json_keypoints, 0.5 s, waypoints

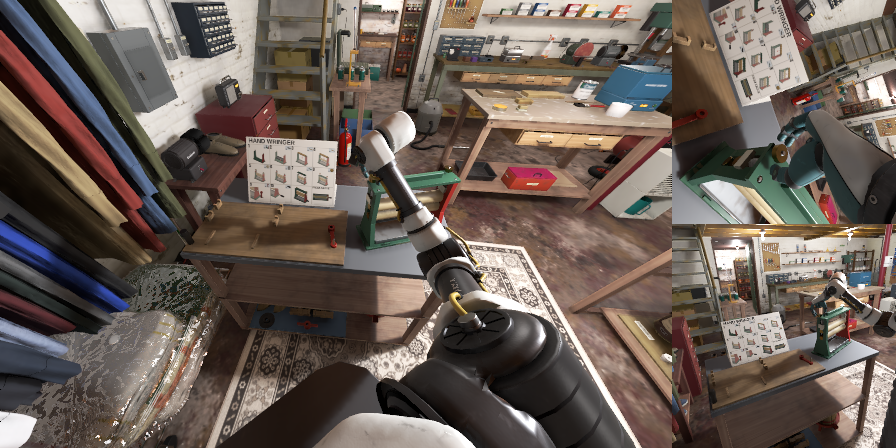R 506 -504 271, -4 -29 -96, 99 -13 0, 37, tips 14 21 124, 24 73 126, 7 73 125, -10 40 66, -22 39 59. Base. Head -35 43. Camera 77 -52 674, 57 -41 -71, -57 -82 2
{"arm": {"points": [511.6, -468.6, 385.5, 478.1, -499.8, 271.0, 534.9, -507.5, 270.8], "thumb": [14.5, 20.5, 124.4], "index": [23.8, 72.9, 125.7], "middle": [6.5, 72.7, 125.5], "ring": [-9.9, 40.3, 66.1], "little": [-21.7, 39.3, 59.3]}, "base": [0.0, 0.0, 0.000], "head": [-0.607, 0.758]}

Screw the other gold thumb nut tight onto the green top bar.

{"arm": {"points": [499.6, -470.0, 384.6, 476.9, -509.0, 269.8, 533.3, -499.7, 269.7], "thumb": [14.6, 20.1, 124.5], "index": [23.7, 72.8, 125.7], "middle": [6.6, 72.6, 125.5], "ring": [-10.0, 40.0, 65.7], "little": [-21.5, 39.3, 59.4]}, "base": [0.2, -0.1, 0.000], "head": [-0.606, 0.759]}
